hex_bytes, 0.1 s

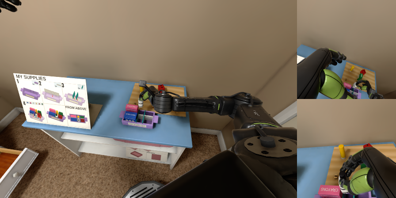R -36 474 437, -62 74 27, 39 0 92, 9, tips 15 34 124, 24 59 126, 6 58 125, -10 42 56, -22 41 51. L -253 32 263, 75 62 22, 36 -11 -93, 96, tips 15 12 123, 21 -106 124, 4 -106 125, -13 -107 122, -28 -104 102. Base. Head -25 48. Camera 1423, 0 75 67, 100 0 0

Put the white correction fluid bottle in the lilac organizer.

7C77427EB7D77F6827FFF8008008008008008008008008008008008008008008007FD8007FD800800800000800800800800800800800800800800800800800800800800800800800800
